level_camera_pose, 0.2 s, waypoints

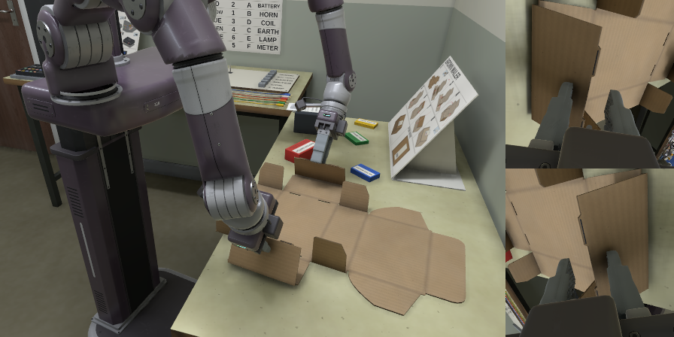R 32 466 573, 26 78 57, -34 63 -70, 36. L 177 466 879, -28 78 -56, -33 -62 -71, 36. Base. Camera 549, 1 49 87, 100 -1 0
R508617393526578557466563430036 L544616470472578444467438429036 B500500500

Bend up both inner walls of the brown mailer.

R507619391525580555465561428047 L545619472474580446465440428047
